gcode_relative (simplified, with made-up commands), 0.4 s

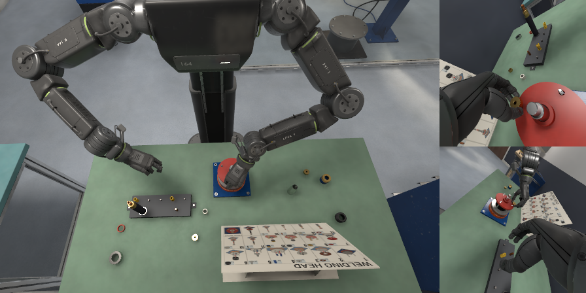R 344 -223 203, 0 0 -100, 26 97 0, 44, tips 12 11 104, 20 67 105, 5 68 105, -8 33 55, -18 33 50. L 379 72 123, -1 0 -100, -76 64 1, 18, tips 13 -22 105, 21 -52 105, 5 -53 105, -9 -36 47, -18 -35 43. Base. Camera 651 36 936, -46 -1 -89, 2 100 -2

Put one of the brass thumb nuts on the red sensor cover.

T1 G91 G1 X0.0 Y0.0 Z0.0 A0.0 B0.0 C0.0 S44.9
T2 G91 G1 X0.0 Y-0.1 Z-0.9 A0.0 B0.0 C-9.6 S2.6
